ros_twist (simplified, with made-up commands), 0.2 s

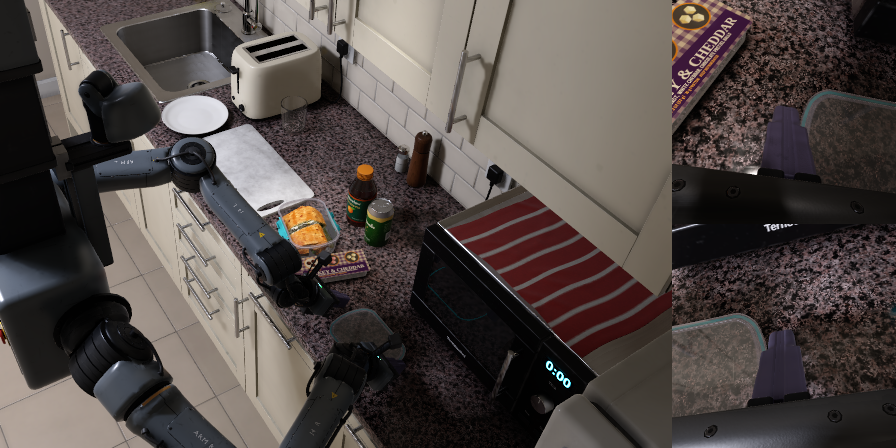R 593 -347 30, 77 3 -64, 1 -100 -3, 0. L 592 -130 31, 77 -2 -64, 0 -100 3, 0. Base. Camera -83 -979 1318, 43 58 -69, 84 -55 7

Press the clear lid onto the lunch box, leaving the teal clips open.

right_twist: {linear: {x: -0.001, y: 0.009, z: -0.021}, angular: {x: 0.00, y: 0.00, z: 0.00}}
right_gripper: {position: 0.000}
left_twist: {linear: {x: -0.002, y: -0.007, z: -0.024}, angular: {x: 0.00, y: 0.00, z: 0.04}}
left_gripper: {position: 0.000}
cmd_vel: {linear: {x: 0.000, y: 0.000}, angular: {z: 0.00}}
